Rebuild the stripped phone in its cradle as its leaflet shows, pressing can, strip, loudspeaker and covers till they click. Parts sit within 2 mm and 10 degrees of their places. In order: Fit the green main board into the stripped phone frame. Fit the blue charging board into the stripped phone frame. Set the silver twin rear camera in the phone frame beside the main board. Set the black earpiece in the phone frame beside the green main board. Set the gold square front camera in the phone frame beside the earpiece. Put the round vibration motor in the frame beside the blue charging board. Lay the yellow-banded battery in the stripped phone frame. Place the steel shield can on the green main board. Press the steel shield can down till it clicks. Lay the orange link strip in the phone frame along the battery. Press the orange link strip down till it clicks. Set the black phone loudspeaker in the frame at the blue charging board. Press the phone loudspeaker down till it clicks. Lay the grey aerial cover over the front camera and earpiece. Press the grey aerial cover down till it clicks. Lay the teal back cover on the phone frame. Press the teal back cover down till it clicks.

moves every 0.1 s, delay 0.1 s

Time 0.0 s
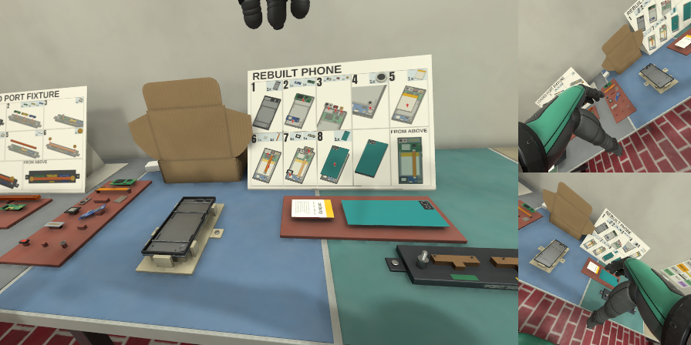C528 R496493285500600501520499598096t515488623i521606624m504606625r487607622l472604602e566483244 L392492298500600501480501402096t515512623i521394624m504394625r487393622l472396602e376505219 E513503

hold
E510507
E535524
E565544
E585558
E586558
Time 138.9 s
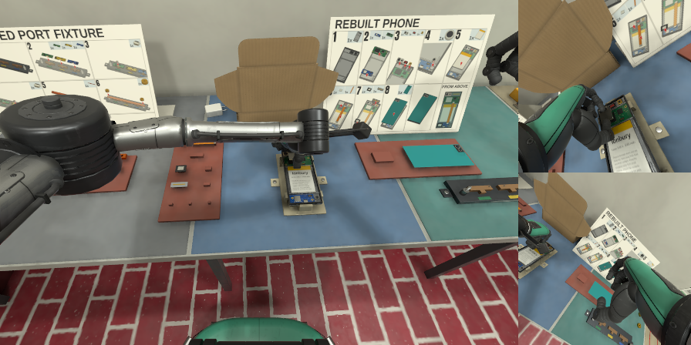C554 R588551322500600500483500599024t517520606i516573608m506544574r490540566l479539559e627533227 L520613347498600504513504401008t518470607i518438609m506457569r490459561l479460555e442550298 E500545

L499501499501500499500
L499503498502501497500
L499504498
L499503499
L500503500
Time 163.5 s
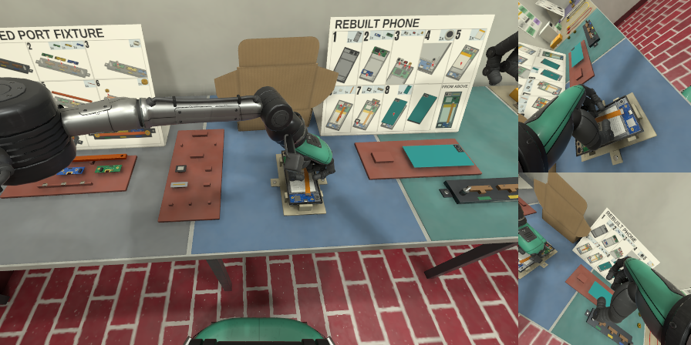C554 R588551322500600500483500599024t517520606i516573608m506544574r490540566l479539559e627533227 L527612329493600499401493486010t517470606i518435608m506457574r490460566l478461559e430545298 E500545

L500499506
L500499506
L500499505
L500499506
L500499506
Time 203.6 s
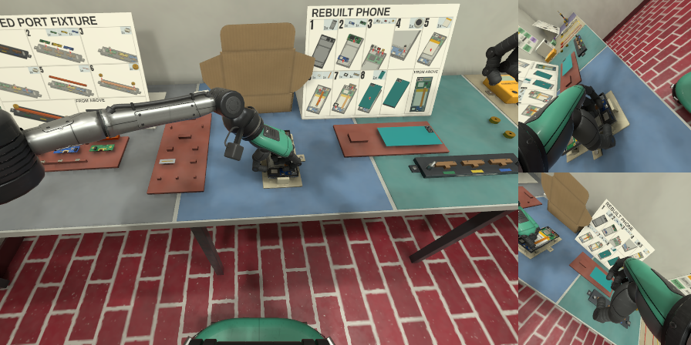C554 R588551322500600500483500599024t517520606i516573608m506544574r490540566l479539559e627533227 L508616338499600501400499498022t516479606i517428607m506456574r491460565l478460558e418551293 E500545

L500487507
L500489508
hold
hold
L500500500
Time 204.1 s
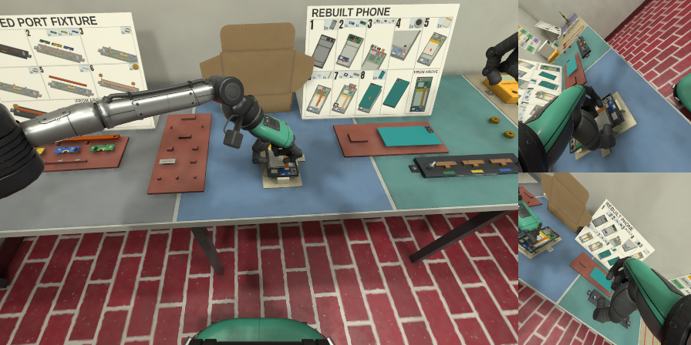C554 R588551322500600500483500599024t517520606i516573608m506544574r490540566l479539559e627533227 L508611341499600501400499498022t516479606i517428607m506456574r491460566l479461559e418549294 E500545

hold
L496500499500500501500
L490501497500500502500
L486502495500500503500
L484503494499500503500
L487505496499500503500
L494508498
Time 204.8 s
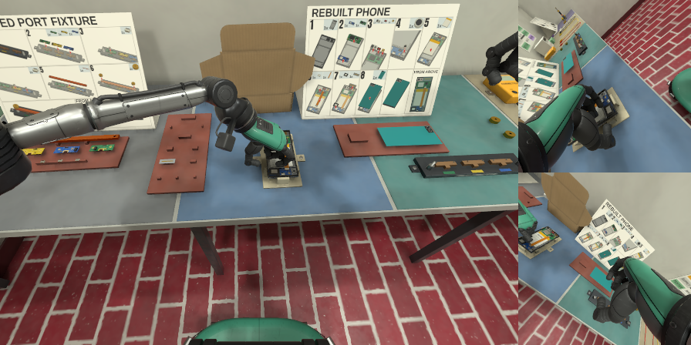C554 R588551322500600500483500599024t517520606i516573608m506544574r490540566l479539559e627533227 L503612339495600500400495498022t516479606i517428607m506456574r491460566l479461559e414549292 E500545

L499509499500500501500
L500508499
L500507500e502500501
L500509500
L499512500
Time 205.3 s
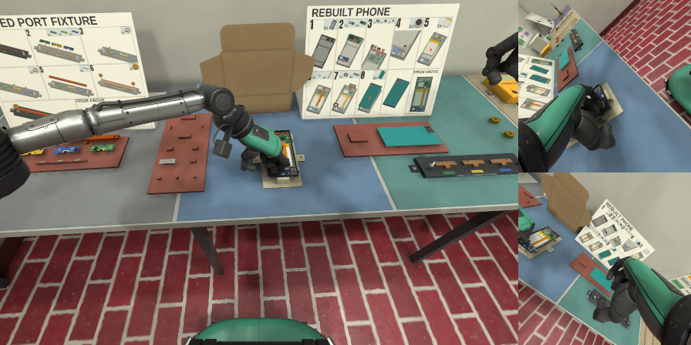C554 R588551322500600500483500599024t517520606i516573608m506544574r490540566l479539559e627533227 L501616339494600500400494498021t516479606i517429606m506456574r491460566l479461559e415550292 E500545

L498514500i499499503
L497515500i499498504
Li499496506
hold
Li498494507
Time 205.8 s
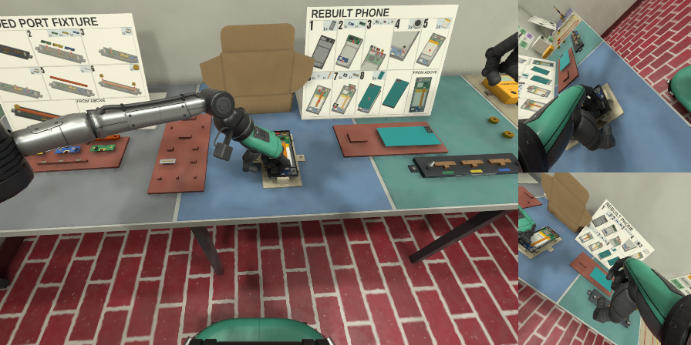C554 R588551322500600500483500599024t517520606i516573608m506544574r490540566l479539559e627533228 L502617339496600501400496498020t516479606i518431604m506456574r491460566l479461559e415551293 E500545

L496509499i498493508
L496501499
L497492500i498492507
L498484501
L500482501
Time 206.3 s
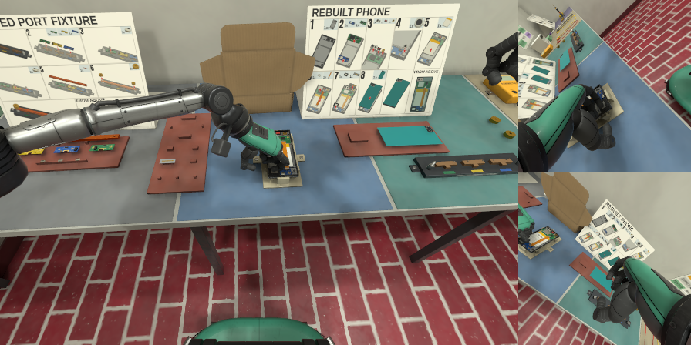C554 R588551322500600500483500599024t517520606i516573608m506544574r490540566l479539559e627533227 L501614338494600500400494498023t516479606i516425611m506456574r491460566l479461559e414549292 E500545

Li501503497
L500497499i501505496
Li501504496
hold
L498493501500498500500t501498500i501506499
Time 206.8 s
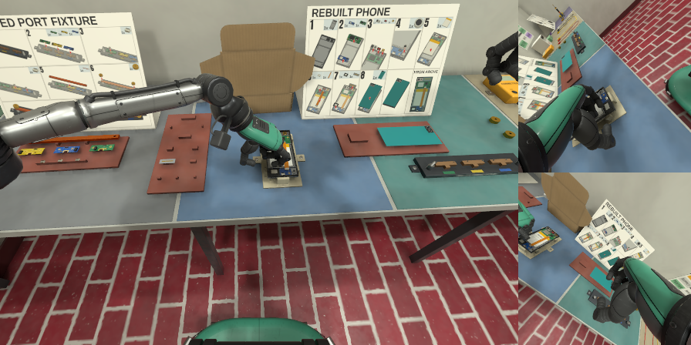C554 R588551322500600500483500599024t517520606i516573608m506544574r490540566l479539559e627533227 L501611338493600500400493498022t516479607i517428608m506456574r491460566l479461559e413547292 E500545

L493482501500494500500e490487498
L484478503500487499500t501497500
L473482504500480499500t500496500
L465489505500476499500
L461495506500474499500t500501500i500501500
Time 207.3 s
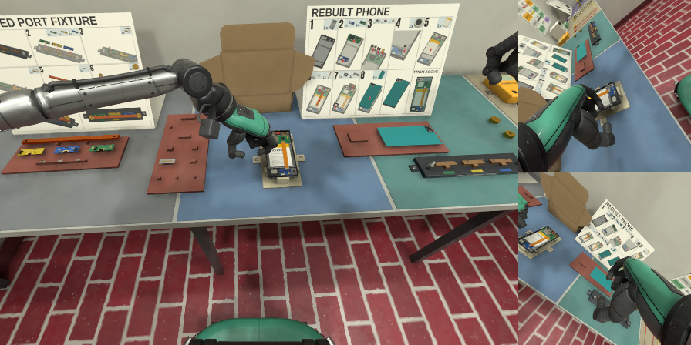C554 R588551322500600500483500599024t517520606i516573608m506544574r490540566l479539559e627533227 L490602340495600499405495470015t517474607i517433607m506456574r491460566l479461559e402541287 E500545

L460498507500474499500t500500499i500502499m500500498r499500498l500499499
L460499507501474499500t500501500i500501500m500500501r499500500l500500501e474492478
L461500506501474499500t500498499i500502499m500500499r500500499l500500499e476491478
L461500506501474499500t501498501i500499501m500500502r500500501l500500501
L460501506501474499500
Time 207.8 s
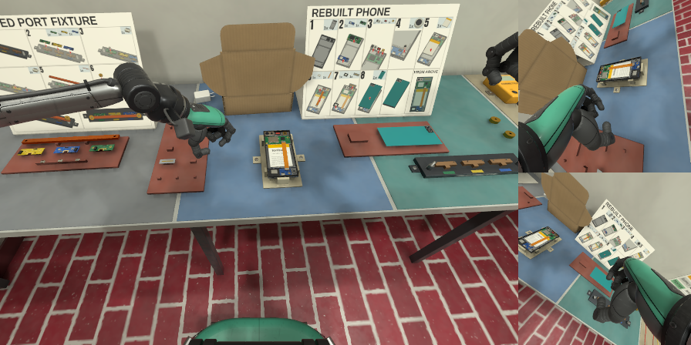C554 R588551322500600500483500599024t517520606i516573608m506544574r490540566l479539559e627533227 L470601344498600498427497431014t517474606i518435607m507457573r490460565l479461559e390538277 E500545

L460500506501475499500r500500501
L461500506501475500500
L461501506501474500500
L463506506501473500500
L466513505501474500500
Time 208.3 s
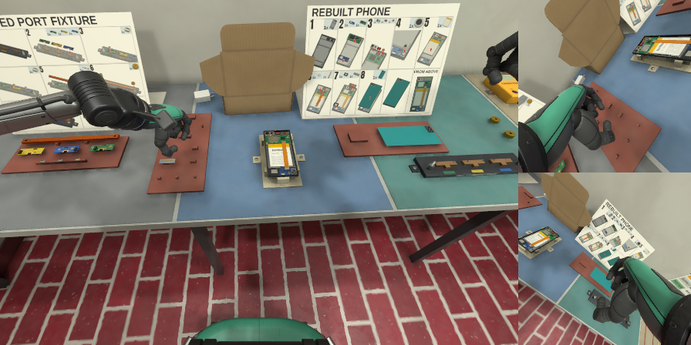C554 R588551322500600500483500599024t517520606i516573608m506544574r490540566l479539559e627533227 L448602347500600500469500405013t518473607i518433608m507457575r490460566l479461560e381538266 E500545

L472520505501477500500
L481526503501482501500e502506502
L488526502501487501500
L493521502501492500500
L497515500500496500500
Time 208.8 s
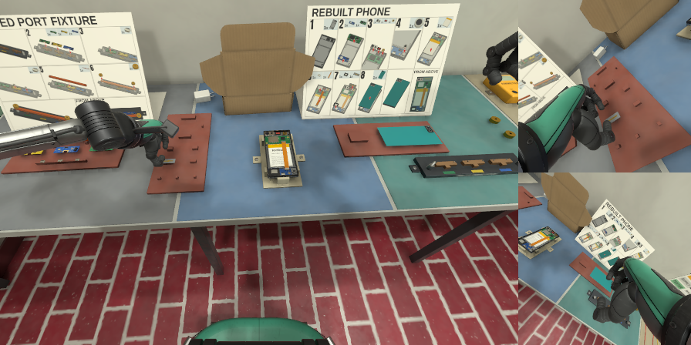C554 R588551322500600500483500599024t517520606i516573608m506544574r490540566l479539559e627533227 L436615349500600502504502400013t518473607i518433608m507457575r490460566l479461560e381542264 E500545

hold
L499501500
hold
hold
L501501500
L501503500
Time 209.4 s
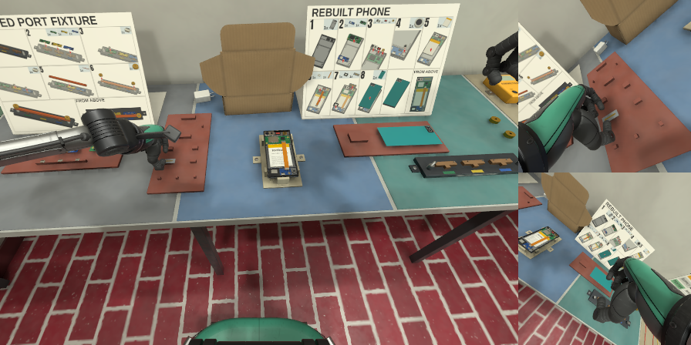C554 R588551322500600500483500599024t517520606i516573608m506544574r490540566l479539559e627533227 L436616350500600502505502400013t518473607i518433608m507457575r490460566l479461560e381543265 E500545

L501505500
L501506500
L501505500
L500504500
L500504500
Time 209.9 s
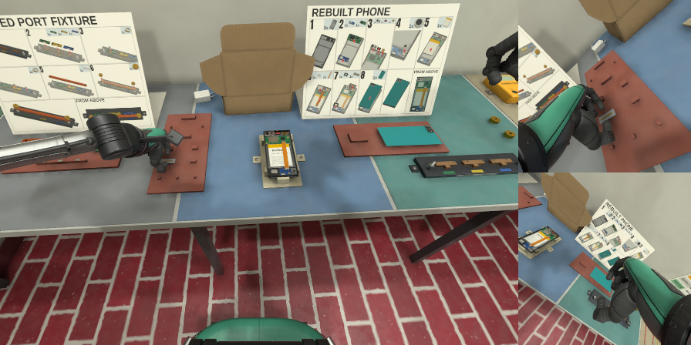C554 R588551322500600500483500599024t517520606i516573608m506544574r490540566l479539559e627533227 L437619350500600502505502400013t518473607i518433608m507457575r490460566l479461560e381544265 E500545

L500504500
hold
hold
Lt500497499i500503500
Lt499495499i500505500
hold
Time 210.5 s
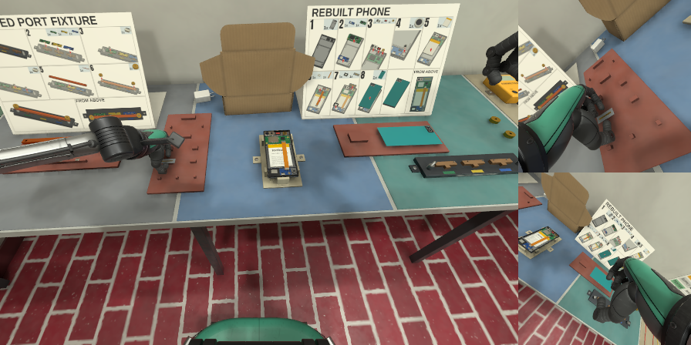C554 R588551322500600500483500599024t517520606i516573608m506544574r490540566l479539559e627533227 L437621350500600502505502400011t518472607i518435608m507457575r490460566l479461560e382544265 E500545

Lt500497500i501505500
Li501505500
Lt501499500i501505500
Lt500498500i500505500
Lt500499500i500501500
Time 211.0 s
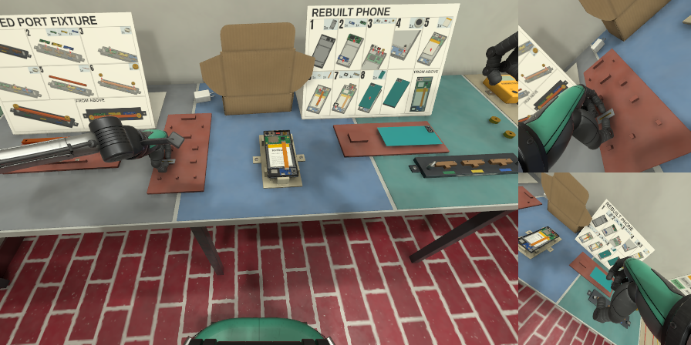C554 R588551322500600500483500599024t517520606i516573608m506544574r490540566l479539559e627533227 L437620350500600502505502400003t518467607i519442608m507457575r490460566l479461560e382544265 E500545

Lt500499499i500502499m500500498r500500499l500500499
Lm500500497r500500497l500500497
Lt500497498i501504498m500500497
Lt500497499m500500497r500500497
Lt500498499m500500497r500499498l501499498
L500498500m500500497r500499498
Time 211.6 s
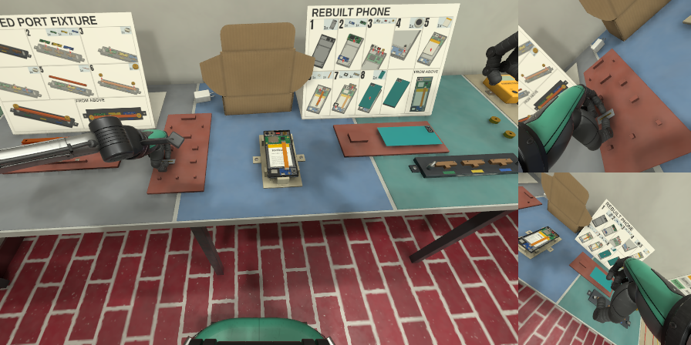C554 R588551322500600500483500599024t517520606i516573608m506544574r490540566l479539559e627533227 L436620350500600502505502400003t518467606i519443608m507456571r490460563l478461557e382544265 E500545

L500496500
L500494500
L500494500
L500494500
L500495500
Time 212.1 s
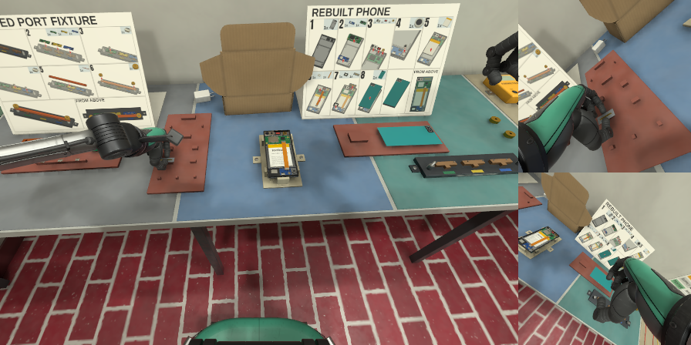C554 R588551322500600500483500599024t517520606i516573608m506544574r490540566l479539559e627533227 L436618350500600502505502400003t518467607i519443608m507456568r490459561l479460555e381544265 E500545

hold
hold
L501498500
L506486501
L514473503
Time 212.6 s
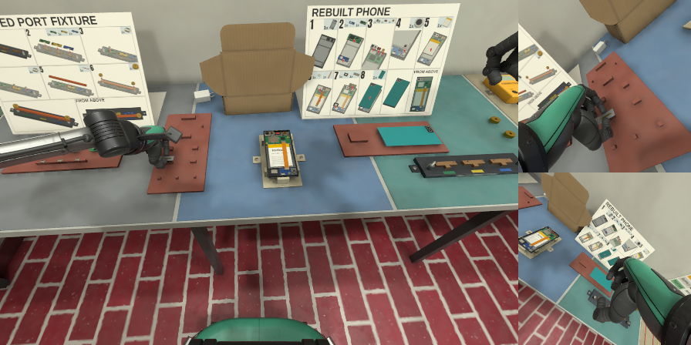C554 R588551322500600500483500599024t517520606i516573608m506544574r490540566l479539559e627533227 L436617350500600502505502400003t518467607i519443608m507456568r490459561l479460555e381543265 E500545

L529466508501500500500e510491517
L544467513e520492529
L555478516501500501500e530498537
L561490518502500501500e538504540
L563497519e544506539
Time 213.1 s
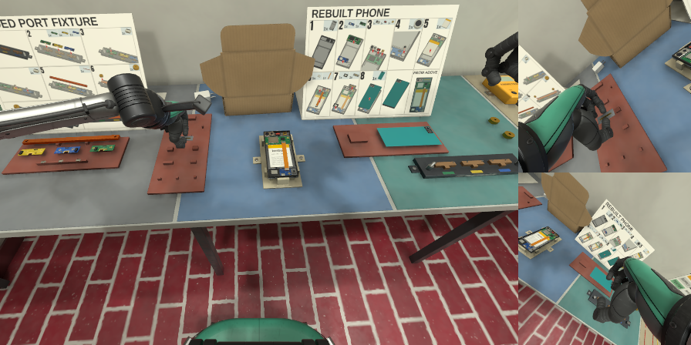C554 R588551322500600500483500599024t517520606i516573608m506544574r490540566l479539559e627533227 L455603355500600504505504400003t518467607i519443608m507456568r490459561l479460555e389541276 E500545

L563499518502500500500e548506535
L563499518e552505530
L562500518502500500500e556505526
L562503518502500500500e558507520
L560508517503500500500e559507515
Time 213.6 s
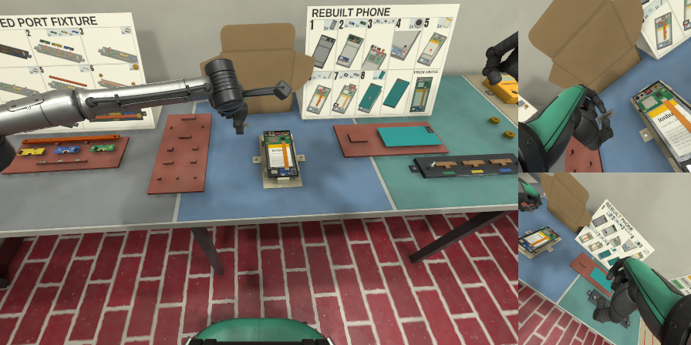C554 R588551322500600500483500599024t517520606i516573608m506544574r490540566l479539559e627533227 L490601365499600506505506400003t518467607i519443608m507456568r490459561l479460555e417543295 E500545

L549515515e551509507
L535522512e541513501
L521523508502500499500e528512499
L511520504
L503511502
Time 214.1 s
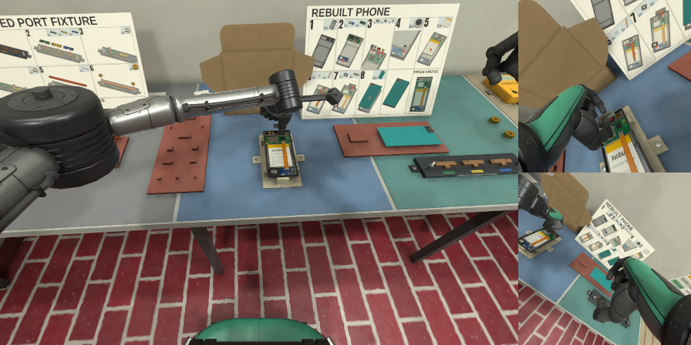C554 R588551322500600500483500599024t517520606i516573608m506544574r490540566l479539559e627533227 L513610372499600508505508400003t518467607i519443608m507456568r490459561l479460555e443548298 E500545

L500504501
hold
hold
hold
L499502500499499501500
L498504500499498501500
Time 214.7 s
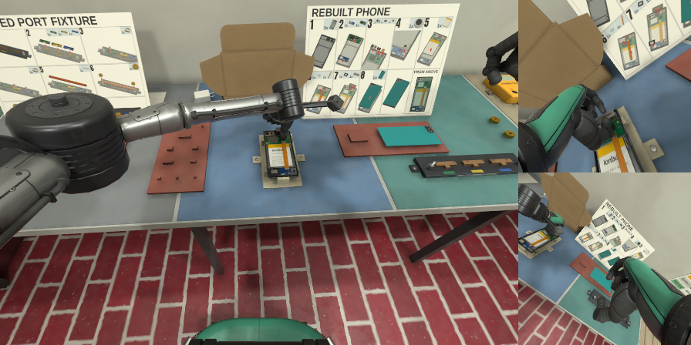C554 R588551322500600500483500599024t517520606i516573608m506544574r490540566l479539559e627533227 L514613373500600509505509401003t518467607i519443608m507456568r490459561l479460555e445550298 E500545

L499504500
L500503500500500501500
L500503500
L500503500
L500503500
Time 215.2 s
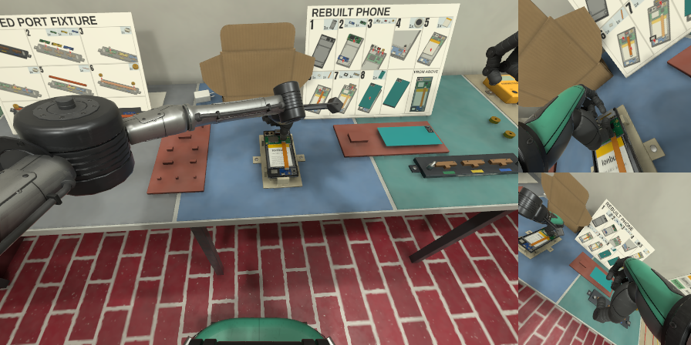C554 R588551322500600500483500599024t517520606i516573608m506544574r490540566l479539559e627533227 L514615373498600508507508401003t518467607i519443608m507456568r490459561l479460555e446551298 E500545

L500503500
L500504500
L500500500
hold
hold
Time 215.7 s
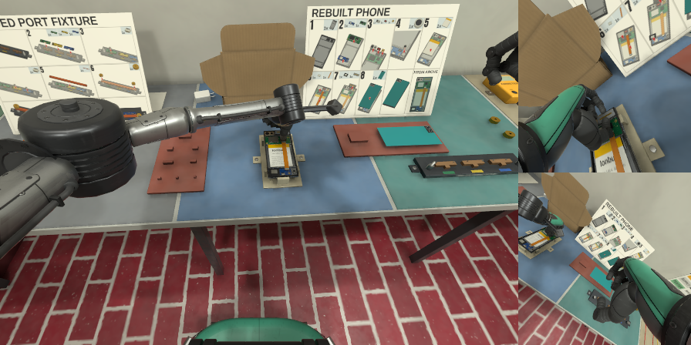C554 R588551322500600500483500599024t517520606i516573608m506544574r490540566l479539559e627533227 L514616373498600508507508401003t518467607i519443608m507456568r490459561l479460555e447551298 E500545

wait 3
L500499500
hold
hold
Li500503499
Lt500499500i500501500
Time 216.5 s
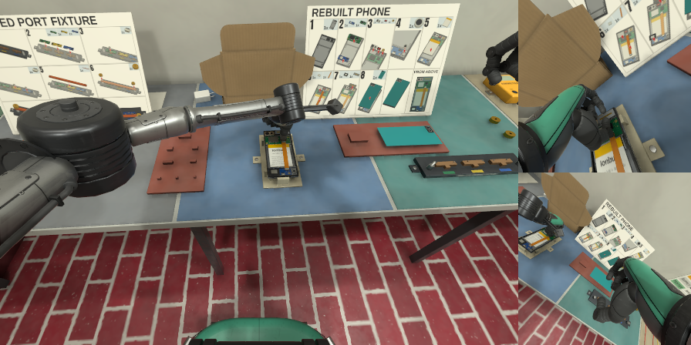C554 R588551322500600500483500599024t517520606i516573608m506544574r490540566l479539559e627533227 L514616373498600508507508401003t518467607i519443608m507456568r490459561l479460555e447551297 E500545

Lt500501500i500499500
Lt500502500i500498500
Lt500503500
Lt500504500i499494500m500500501r500500501l500500501
Lt500505500i499493499m500500503r500500502l500500502
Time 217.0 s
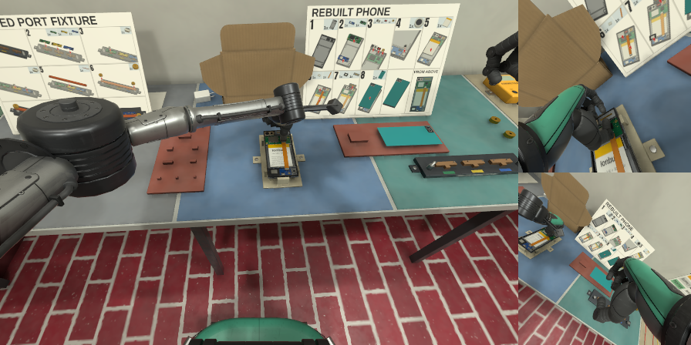C554 R588551322500600500483500599024t517520606i516573608m506544574r490540566l479539559e627533227 L514616373498600508507508401007t518470607i518440609m507456569r490459561l479460555e447551297 E500545

Lt500502499m500500504r500501503
Lm500500504r500500502l500500502
Lr500500502
L500499499m500500502r500500502
L500495499l500501501
L499491500
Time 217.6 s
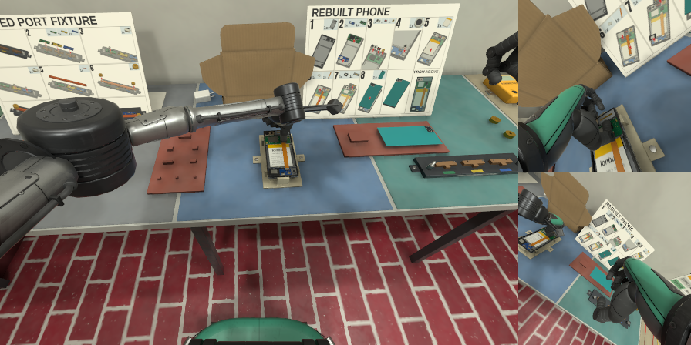C554 R588551322500600500483500599024t517520606i516573608m506544574r490540566l479539559e627533227 L514616373498600508507508401012t518472606i518434608m507457573r490460565l479460558e447551297 E500545

L495488500
L491487499l500500501
L493491500
hold
hold
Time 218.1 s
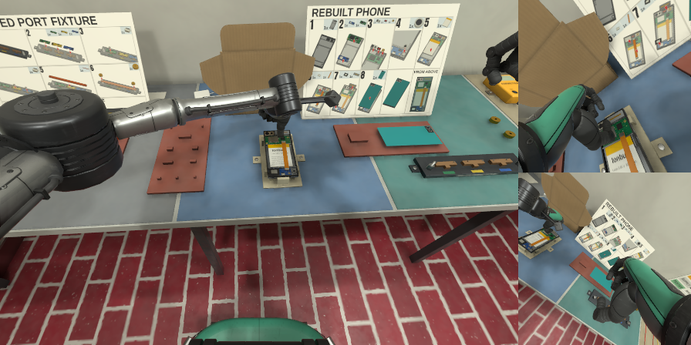C554 R588551322500600500483500599024t517520606i516573608m506544574r490540566l479539559e627533227 L512611373498600508507508401012t518472606i518434608m507457574r490460566l478461559e443549298 E500545

hold
L502501494497500500500
L504502489493500499500
L506504488491500498500
L506505489491500499500
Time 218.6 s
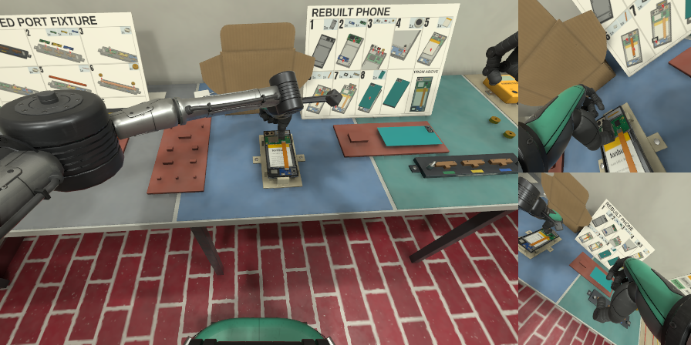C554 R588551322500600500483500599024t517520606i516573608m506544574r490540566l479539559e627533227 L512611370499600503507503400012t518472606i518434608m507457574r490460566l478460560e443549298 E500545

L504507493494500499500
L502508497497500500500
L500508499498500500500
L500508500
L500509500
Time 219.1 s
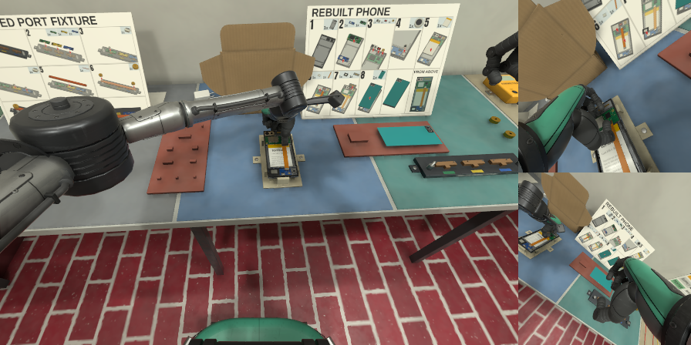C554 R588551322500600500483500599024t517520606i516573608m506544574r490540566l479539559e627533227 L514615367500600493507493400012t518472606i518434608m507457574r490460566l478460560e446551298 E500545

L500511499
L500514499
L500516498i499498503
L500515497t499500501i499497505
Le502502500
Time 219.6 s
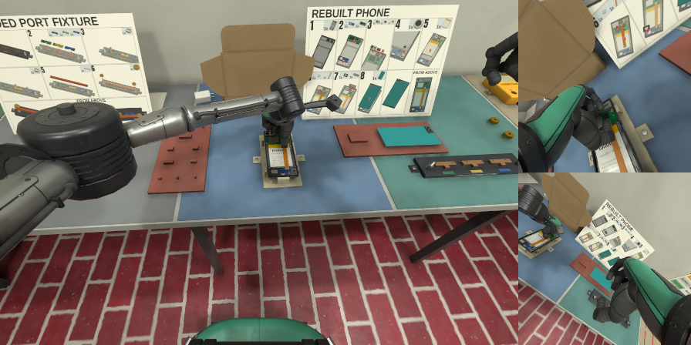C554 R588551322500600500483500599024t517520606i516573608m506544574r490540566l479539559e627533228 L514617368501600495507495400011t518472605i518436604m507457574r490460566l478460560e446553298 E500545

Li498496507
L500514498i498495507
L500506498i498495508
L500498497t499501501i498494507
L500489498i498494506
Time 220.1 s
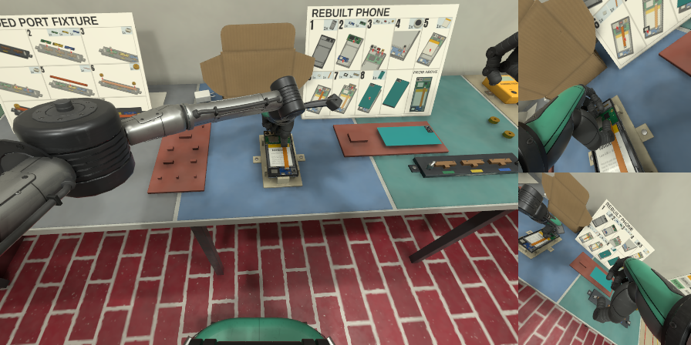C554 R588551322500600500483500599024t517520606i516573608m506544574r490540566l479539559e627533228 L514616368501600495507495400011t517472606i518436607m507457574r490460566l478460560e446551298 E500545

L500483500
L499485500i500500499
L499493499t501500499i501503496
Li501504496
hold
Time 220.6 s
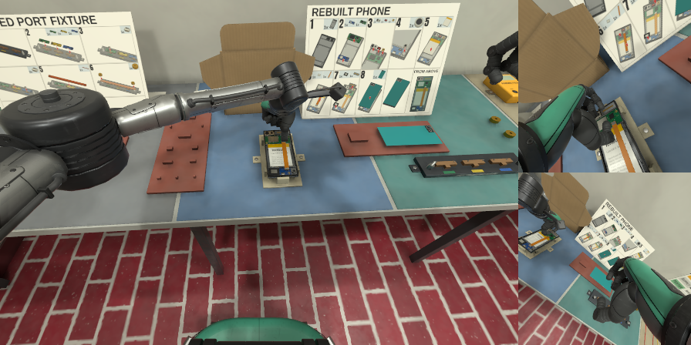C554 R588550322500600500483500599024t517520606i516573608m506544574r490540566l479539559e627533227 L514611367500600493507493400014t517473607i517432610m507457574r490460566l478460560e444549298 E500545

Li500501499
Lt500502503i500496505m499500504r500500501
Lt500512514i499484515m499497521r500502512l501502505
Lt501527518i500470516m498475542r498488541l501500526
Lt499532513i503467509m498451544r496457554l497477546
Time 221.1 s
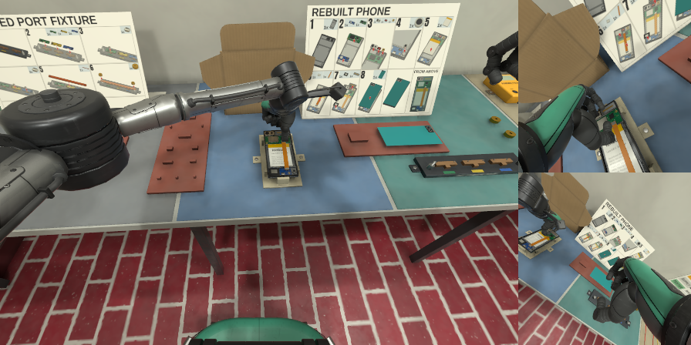C554 R588551322500600500483500599024t517520606i516573608m506544574r490540566l479539559e627533227 L514611367500600493506493400018t518476611i517428615m506457581r490461569l479461561e445549298 E500545

Lt500527504i505478502m499442529r497439542l492441539
Lt497514499m500466510r499449516l492437517
Lt498507499i502498500m500481501r501470500l497461498
Lm500493499r501487498l500485494
Ll500494497
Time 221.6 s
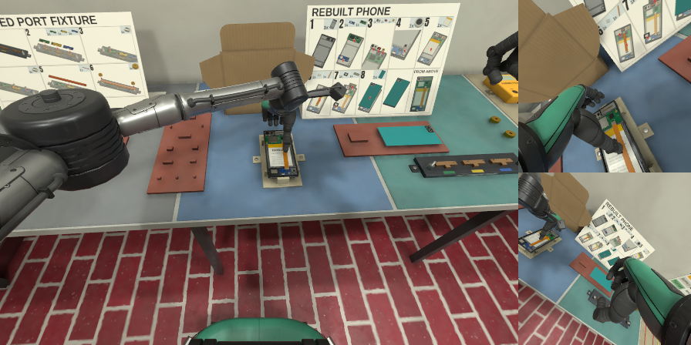C554 R588551322500600500483500599024t517520606i516573608m506544574r490540566l479539559e627533227 L514611367500600493506493400096t516511623i521395625m504398626r488397623l472401605e445549298 E500545

hold
L500498500t500498501i500506501m500503500r500502499l500502501
L499488502t500496501m500505500r500505499l500503502
L496476504501500500500m500505500l500502501
L488473507502500500500i500502500m500501500r500504500l500502501e488485503
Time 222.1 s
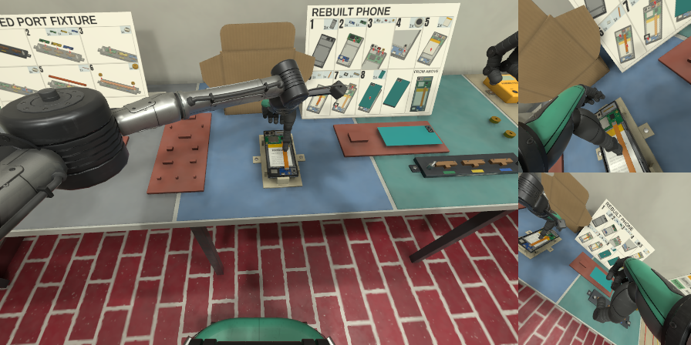C554 R588551322500600500483500599024t517520606i516573608m506544574r490540566l479539559e627533227 L514607367500600493506493400096t515510624i521400625m504398625r488397621l472399604e443547299 E500545

L482476509502500500500t500495501i500503500m500501500
L482481509501501500500t500498500i500500501
L486487507501501500500t500496501i500501500m500502500
L493493504i500501500
hold
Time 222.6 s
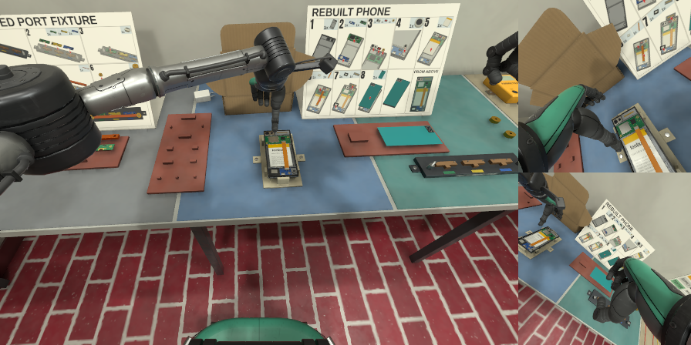C554 R588551322500600500483500599024t517520606i516573608m506544574r490540566l479539559e627533227 L507597371500600496506496400091t516506624i521402626m504400625r488400621l472402606e437542299 E500545

hold
Lt500504499i500498500
Lt500502499i500497500
B500497500
B500491500
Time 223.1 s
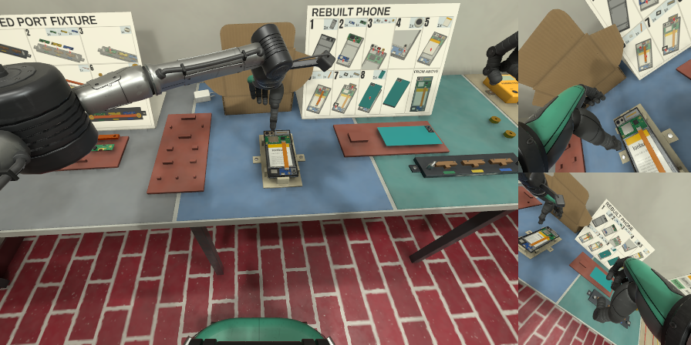C554 R588551322500600500483500599024t517520606i516573608m506544574r490540566l479539559e627533227 L506596372500600496506496400090t515506625i521401626m504401625r488400621l472402606e437542299 E500545

B500485500
B499479500
B499473500
B499467501
B499462501
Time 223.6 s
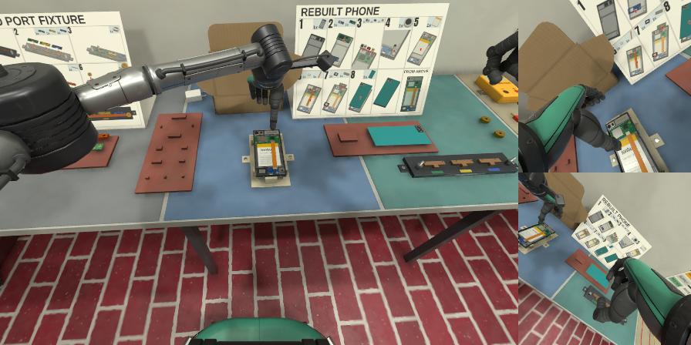C554 R588551322500600500483500599024t517520606i516573608m506544574r490540566l479539559e627533227 L506597372500600496506496400090t516505624i521400626m504401625r488400621l472402606e437542299 E500545

B499458500
B499454500
B499450501
B499447501
B498445500
